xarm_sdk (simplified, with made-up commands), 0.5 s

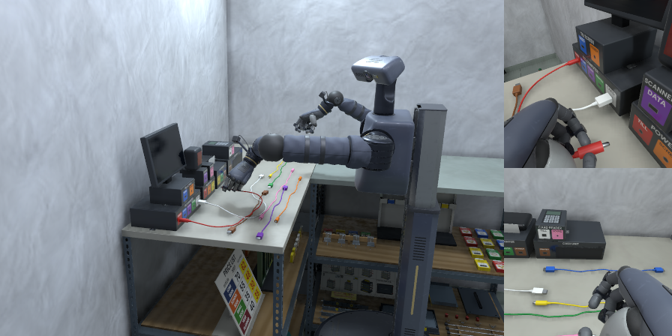R 397 -362 193, 17 47 -87, 94 -34 0, 13, tips 17 27 106, 17 67 108, 6 43 74, -10 40 66, -21 39 60. L 618 110 52, 48 -6 -87, -11 -99 0, 2, tips 18 -34 106, 19 -57 108, 7 -45 63, -10 -43 56, -22 -42 51. Base. Camera 79 1668 636, 26 -92 -29, -96 -27 0
right.set_servo_cartesian([396.6, -362.1, 192.6, 179.8, -30.1, 70.3])
right.set_gripper_position(114)
right.move_thumb(16.9, 27.3, 105.9)
right.move_index(17.3, 67.1, 107.8)
right.move_middle(6.3, 43.3, 74.2)
right.move_ring(-9.6, 40.3, 66.0)
right.move_little(-21.4, 38.7, 59.7)
left.set_servo_cartesian([617.7, 109.5, 52.0, 179.8, -29.1, -6.2])
left.set_gripper_position(15)
left.move_thumb(18.0, -34.1, 106.1)
left.move_index(18.5, -56.9, 107.9)
left.move_middle(6.5, -44.7, 62.9)
left.move_ring(-10.0, -43.1, 55.8)
left.move_little(-21.8, -41.5, 51.0)
base.move(0.0, 0.0, 0.0)

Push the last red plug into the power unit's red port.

right.set_servo_cartesian([397.3, -362.2, 191.9, 179.8, -30.1, 70.2])
right.set_gripper_position(112)
right.move_index(16.9, 66.6, 107.7)
right.move_middle(6.6, 43.1, 73.6)
right.move_ring(-9.6, 40.2, 65.2)
right.move_little(-21.2, 38.7, 59.8)
left.set_servo_cartesian([665.0, 111.8, 19.7, 180.1, -28.8, 1.4])
left.set_gripper_position(0)
left.move_thumb(18.0, -38.2, 103.8)
left.move_index(20.0, -51.4, 104.7)
left.move_middle(6.5, -44.7, 63.9)
left.move_ring(-10.0, -43.1, 56.8)
left.move_little(-21.8, -41.5, 52.0)
